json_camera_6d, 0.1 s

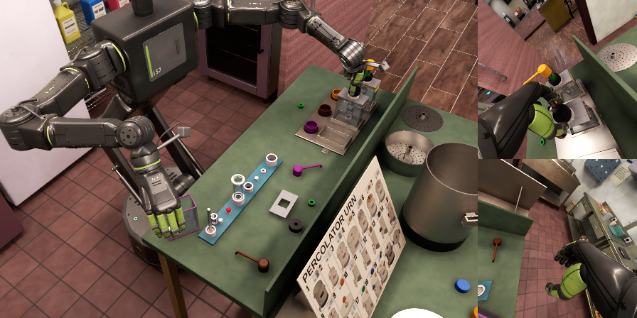R -156 139 972, 1 69 72, 47 64 -61, 50, tips 15 14 124, 21 79 125, 4 80 125, -12 80 122, -27 82 109. L 412 -252 1477, 1 68 73, -47 65 -60, 37, tips 15 -18 125, 24 -71 126, 6 -70 125, -10 -40 66, -22 -39 60. Base. Camera 1066, -1 -69 -73
{"right": {"position": [-0.156, 0.139, 0.972], "rotation": [0.884, -0.345, 0.316, 0.468, 0.635, -0.615], "gripper": 0.050, "thumb": [0.015, 0.014, 0.124], "index": [0.021, 0.079, 0.125], "middle": [0.004, 0.080, 0.125], "ring": [-0.012, 0.080, 0.122], "little": [-0.027, 0.082, 0.109]}, "left": {"position": [0.412, -0.252, 1.477], "rotation": [0.885, 0.333, -0.326, -0.466, 0.653, -0.598], "gripper": 0.037, "thumb": [0.015, -0.018, 0.125], "index": [0.024, -0.071, 0.126], "middle": [0.006, -0.070, 0.125], "ring": [-0.010, -0.040, 0.066], "little": [-0.022, -0.039, 0.060]}, "base": [0.000, 0.000, 0.000]}

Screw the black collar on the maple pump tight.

{"right": {"position": [-0.156, 0.140, 0.972], "rotation": [0.884, -0.346, 0.315, 0.468, 0.636, -0.614], "gripper": 0.051, "thumb": [0.015, 0.015, 0.124], "index": [0.021, 0.080, 0.125], "middle": [0.004, 0.079, 0.125], "ring": [-0.012, 0.081, 0.122], "little": [-0.027, 0.082, 0.109]}, "left": {"position": [0.411, -0.252, 1.477], "rotation": [0.864, 0.361, -0.352, -0.504, 0.638, -0.583], "gripper": 0.033, "thumb": [0.015, -0.024, 0.124], "index": [0.023, -0.068, 0.125], "middle": [0.006, -0.067, 0.125], "ring": [-0.010, -0.040, 0.066], "little": [-0.022, -0.040, 0.060]}, "base": [0.000, 0.000, 0.000]}
